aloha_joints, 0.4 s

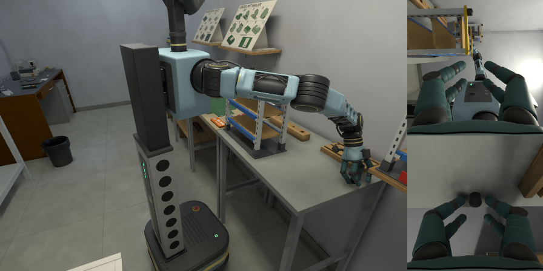R joints 87 56 -123 63 -100 66 -155, 493 -556 803, -7 -41 -91, 98 -17 1, 32, tips 19 -24 131, 19 24 131, -19 25 131, -19 -24 131. L joints -35 53 47 123 -28 77 -70, 330 254 1141, 17 -99 -1, -3 -2 100, 31, tips 19 23 131, 19 -23 131, -19 -23 131, -19 23 130. Torso joints 692. Base. Camera -319 -810 1350, 44 76 -47, 86 -51 -3
[-0.606, 0.929, 0.824, 2.154, -0.492, 1.346, -1.230, 0.27, 0.019, 0.023, 0.131, 0.019, -0.023, 0.131, -0.019, -0.023, 0.131, -0.019, 0.023, 0.130, 1.523, 0.977, -2.144, 1.096, -1.751, 1.154, -2.698, 0.29, 0.019, -0.024, 0.131, 0.019, 0.024, 0.131, -0.019, 0.025, 0.131, -0.019, -0.024, 0.131, 0.692, 0.000, 0.000, 0.000]

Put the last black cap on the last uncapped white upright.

[-0.605, 0.930, 0.824, 2.153, -0.492, 1.346, -1.230, 0.27, 0.019, 0.023, 0.131, 0.019, -0.024, 0.131, -0.019, -0.023, 0.131, -0.019, 0.023, 0.130, 1.522, 0.975, -2.144, 1.092, -1.751, 1.154, -2.700, 0.09, 0.019, -0.013, 0.128, 0.019, 0.007, 0.127, -0.019, 0.008, 0.127, -0.019, -0.008, 0.127, 0.691, 0.000, 0.000, 0.000]
